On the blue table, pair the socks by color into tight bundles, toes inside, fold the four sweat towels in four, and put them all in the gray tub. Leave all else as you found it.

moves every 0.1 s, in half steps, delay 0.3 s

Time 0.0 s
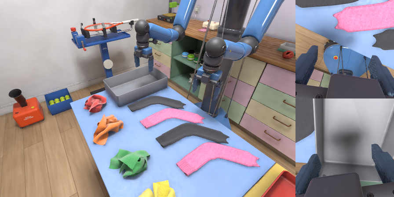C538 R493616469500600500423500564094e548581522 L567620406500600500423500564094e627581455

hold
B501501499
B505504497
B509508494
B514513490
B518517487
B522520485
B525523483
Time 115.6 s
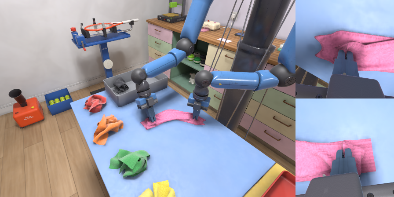C538 R503649392527588461417501444009e549583464 L559652400500600500410500544002e639589396

R493502496
R493500496499500501508
R491498497
R493498499500500500506
R494500497
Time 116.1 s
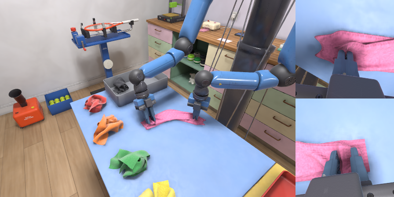C538 R501649391526588461417500444028e547582463 L559652400500600500410500544002e639589396

R496500499
hold
hold
hold
R496488504 L500494500499498496500
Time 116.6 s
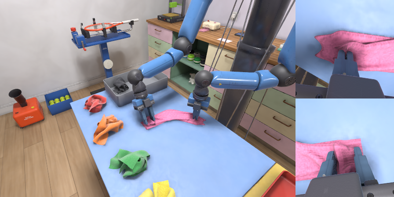C538 R500649391526588461417500444034e546581462 L559652400500600500410500544002e639589396

R492476509 L500484497497498494500
R489470514 L499476499496498493500
R489468517501500501503 L499472499497496492500
R486468523506500503500 L496472499496496490500
R484468526509500505505 L493472502494498489500
R479468530516500510500 L490474502496498487500
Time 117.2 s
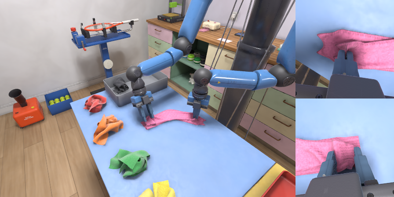C538 R498643394526588461417500445034e546582464 L559648399505600498410506542002e636589396

R477470536520500514503 L486478500496498487500
R477470536519498512500 L484486502496498490500
R478472537516498510504 L485494505496498493500
R477474539516500510500 L483498506496496493500
R478476540514500508503 L480500506498496493500
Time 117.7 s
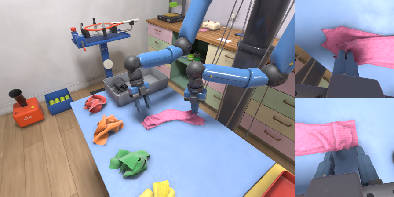C538 R492634403517595474417500444042e547582465 L556641399516599493410517540002e626589397

R478476540511500508500 L480502506498498493500
R478480540511500508504 L480502506497498494500
R480484541514500508500 L480504506499498496500
R480486539514500508503 L483510506497498494500
R481488537511500508500 L483516506497500494500
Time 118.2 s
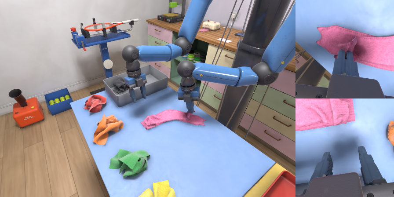C538 R485628414509599486417500444053e546582466 L550642401522597491410524537002e617587398

R481490537511500508504 L483522506497500494500
R485492533511500508500 L486522506497500494500
R488494524509500505500 L489518506499500496500
R493498513506500503500 L494510503
L499502501
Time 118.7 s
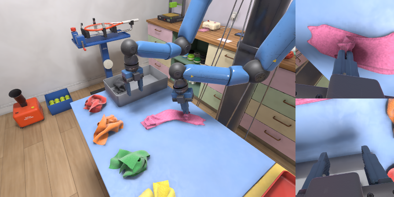C538 R480625423502600497417500444060e546582467 L546646402527596489411529536002e609585399

hold
hold
L499502501499500499500
L496506501499500499510
L494506503499500499505
